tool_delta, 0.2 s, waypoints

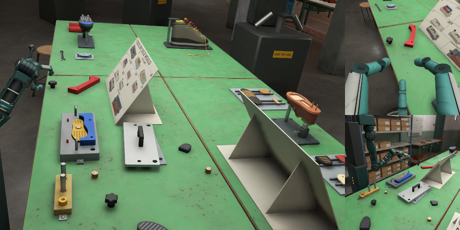R -515 595 1452, 18 59 79, 84 33 -43, 63, tips 0 -40 153, 34 20 153, -34 20 153. Base. Camera 746, 5 44 90, 99 -11 0

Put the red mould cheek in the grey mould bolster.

R500501500500500500501t500500500i500500500m500500500 B500500505
